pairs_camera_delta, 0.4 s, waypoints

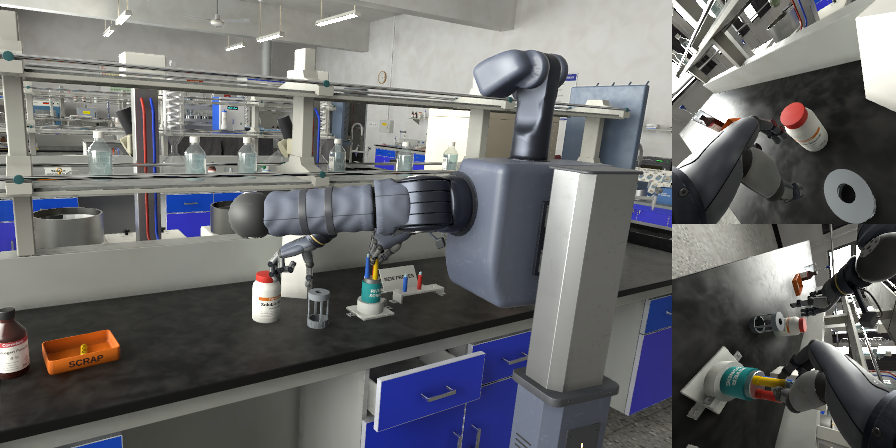R 119 108 1464, -33 68 65, -87 5 -50, 2, tips 14 35 124, 16 58 126, 6 45 63, -10 43 56, -22 42 51. L -117 147 1340, -11 96 27, 96 17 -21, 72, tips 15 -3 125, 24 -90 126, 7 -91 125, -10 -40 66, -22 -39 59. Base. Camera 1372, 5 -98 -21

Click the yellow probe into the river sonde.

R: position x=+0 y=+0 z=+0 grip=-2 thumb thumb_x=+1 thumb_y=+14 thumb_z=-5 index index_x=+3 index_y=-15 index_z=-5 middle middle_x=+0 middle_y=+0 middle_z=-1 ring ring_x=+0 ring_y=+0 ring_z=+0 little little_x=+0 little_y=-1 little_z=+1 | L: position x=+72 y=+1 z=+37 rotation rx=-3.6 ry=+4.0 rz=-2.4 thumb thumb_x=+0 thumb_y=+0 thumb_z=+0 index index_x=+0 index_y=+0 index_z=+0 middle middle_x=+0 middle_y=+0 middle_z=+0 ring ring_x=+0 ring_y=-1 ring_z=+0 little little_x=+0 little_y=+0 little_z=+0 | base forward=+0 left=+0 turn_left=+0.0
